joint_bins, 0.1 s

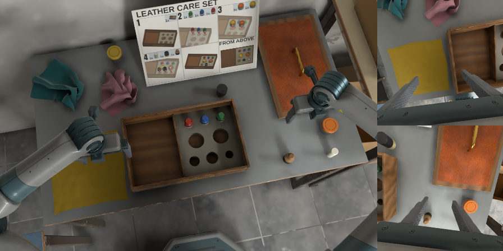R joints 115 59 -106 101 -77 92 -140, 582 -392 114, 1 1 -100, 0 -100 -1, 71. L joints 107 48 -91 110 105 -97 64, 549 250 134, 0 0 -100, 0 -100 0, 128. Torso joints 518. Base. Camera 265 48 1264, 29 -6 -95, -17 -99 1

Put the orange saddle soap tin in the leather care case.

128 135 129 124 126 131 118 148 128 128 128 128 128 128 128 255 128 128 128 128
